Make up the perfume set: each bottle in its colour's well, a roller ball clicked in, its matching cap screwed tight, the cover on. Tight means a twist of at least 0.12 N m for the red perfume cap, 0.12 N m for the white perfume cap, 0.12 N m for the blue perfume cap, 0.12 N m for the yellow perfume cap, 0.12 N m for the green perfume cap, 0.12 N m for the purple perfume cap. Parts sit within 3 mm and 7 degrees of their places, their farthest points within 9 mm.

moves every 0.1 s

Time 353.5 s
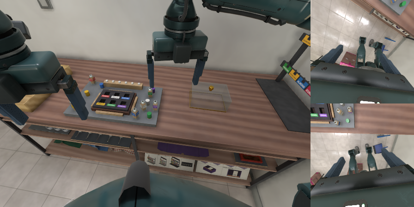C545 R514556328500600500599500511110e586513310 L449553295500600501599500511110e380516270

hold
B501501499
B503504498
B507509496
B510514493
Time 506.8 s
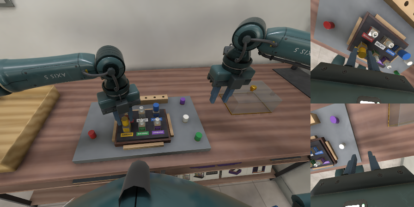C545 R558585339500600500599500512034e619536296 L476596324499600501585500552029e407541297

L500500500500441500500
L500500500500442499500
L500500500501441500500
L500500500501441500500
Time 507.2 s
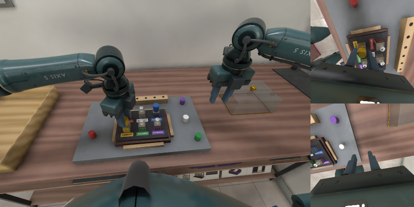C545 R558586339500600500599500512034e619536296 L476596324499600501519499598029e407542297

L500500500500442500500e500498501
L500500500500442499500
L500500500500441500500
L500500500500441500500
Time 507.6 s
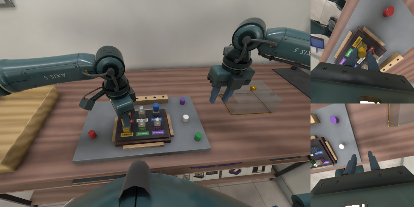C545 R558586339500600500599500512034e619536296 L476596324499600501440499580029e407542297

L500500500500441500500
L500500500500441500500e500499501
L500500500500441500500
L500500500501442500500
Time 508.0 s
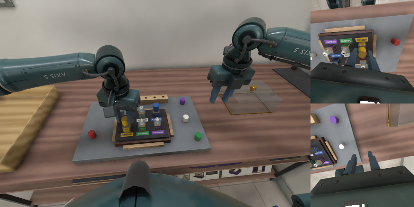C545 R558585339500600500599500512034e619536296 L476596324499600501400499508029e407541297

L500500500500442500500
L500500500500441499500
L500500500500441499500e500498501
L500500500500442500500
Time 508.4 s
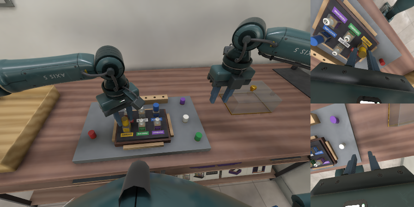C545 R558585339500600500599500512034e619536296 L476596324500600501427500432029e407542297

L500500500500442500500
L500500500500442500500
L500500500500442500500
L500500500500460500500
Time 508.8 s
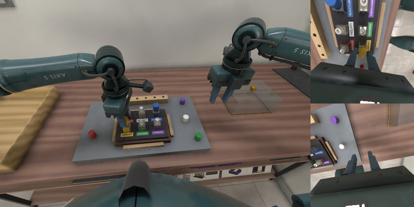C545 R558586339500600500599500512034e619536296 L476596324499600501499501400029e407542297

L500500500500482500500
hold
hold
L500500500500501500471
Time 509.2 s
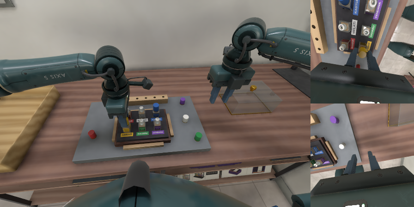C545 R558586339500600500599500512034e619536296 L476596324499600501506501400029e407542297

hold
hold
hold
L500500500500501500500
L500501500500519500500
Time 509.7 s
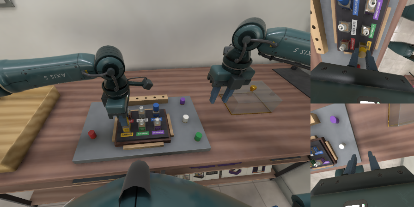C545 R558586339500600500599500512034e619536296 L476596324499600501505501400021e407542297

L500501500500541500500
L500502500500555500500e500498501
L500502500500558500500
L500502500500559501500
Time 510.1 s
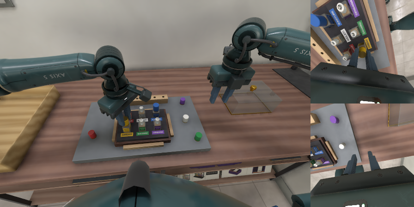C545 R558585339500600500599500512034e619536296 L476596324500600501441501419021e407541297

L500502500500558501500
L500502500500558501500
L500502500500559500500
L499502500500559500500
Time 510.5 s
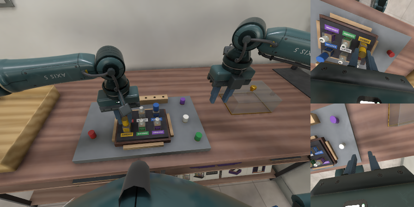C545 R558585339500600500599500512034e619536296 L477596324499600501402500479021e407542297

L499502501500559500500
L500502501500558501500e501498501
L500502501501559501500
L500502501501559501500
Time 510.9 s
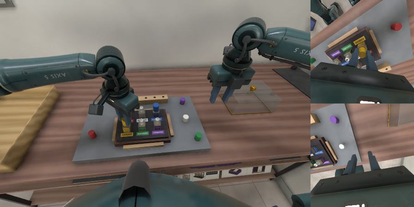C545 R558585339500600500599500512034e619536296 L477596324499600500426499567021e407541297

L499502501501559500500
L499502501501559500500
L500501501501558500500
L500501501501558500500
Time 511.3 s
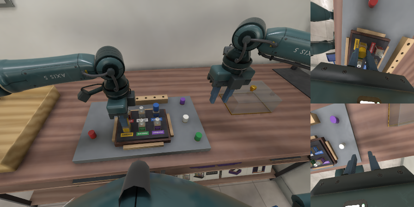C545 R558585339500600500599500512034e619536296 L476597324500600500500500600021e407542297

L500502501501559500500
L500502501501559500500e500498501
L500501501501558500500
L500501501500558500500
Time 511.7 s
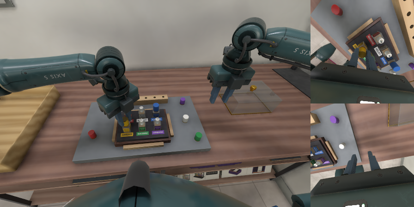C545 R558585339500600500599500512034e619536296 L476597324499600501574500568021e407541297

L500501501500559500500
L500501501501559500500
L500501501501559500500
L500501501500559500500
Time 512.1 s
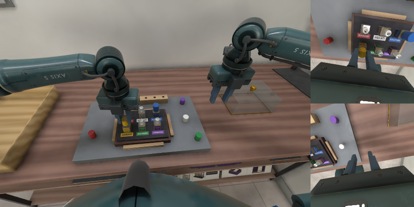C545 R558585339500600500599500512034e619536296 L476597324499600501600501490021e407542297

L500501501500559500500e500498501
L500501500500558500500
L500501500500557500500
L500501500500540500500
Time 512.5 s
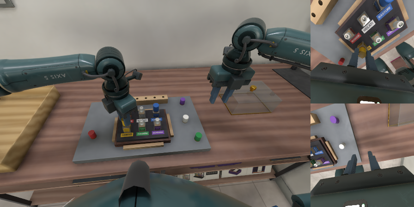C545 R558586339500600500599500512034e619536296 L476597324499600501560501420021e407541297

L500501500500518500500
hold
hold
L500501500500500500510
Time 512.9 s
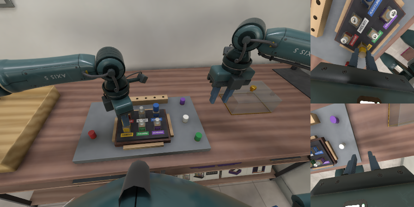C545 R558586339500600500599500512034e619536296 L476597324499600501547501411021e407541297

L500501500500500500508
L500500500500498500500
L501499500500481500500
L501499500500459500500
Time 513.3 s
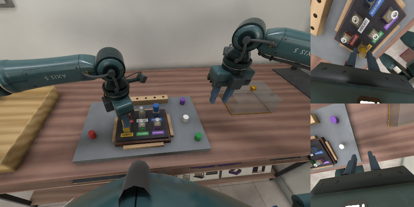C545 R558586339500600500599500512034e619536296 L476597324499600501549501413029e407542297

L500499500500445500500
L500499500500442500500e499498500
L500500500500441499500
L500500500501441500500
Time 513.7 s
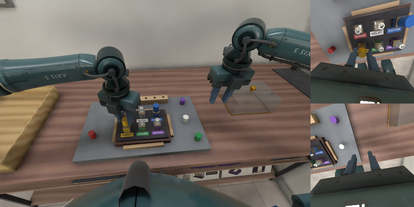C545 R558586339500600500599500512034e619536296 L477597324499600501598501481029e407541297

L500500500500441500500
L500500500500442500500
L500500500500442499500e499499500
L500500500500441500500
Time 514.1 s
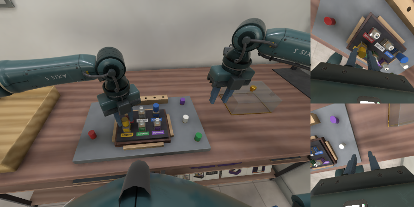C545 R558586339500600500599500512034e619537296 L477597324499600501580500560029e407542297

L500500500500441500500
L500500500500442500500
L500500500500441500500
L500500500500441500500e498499500
